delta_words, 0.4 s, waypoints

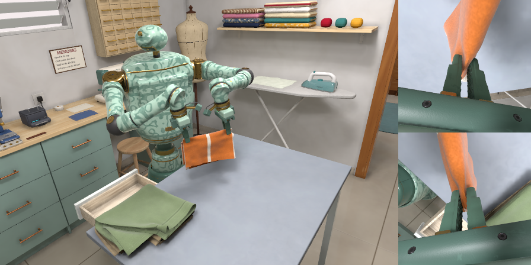R -82 540 1061, 17 98 6, 34 0 -94, 8. L 101 542 1128, 17 98 6, -35 0 94, 10. Base. Camera 1598, -2 43 90, 100 5 0

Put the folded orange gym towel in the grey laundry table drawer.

R left 1 near 1 tipaway 0 close 4 L left 1 near 1 tipaway 0 close 4 B504492396
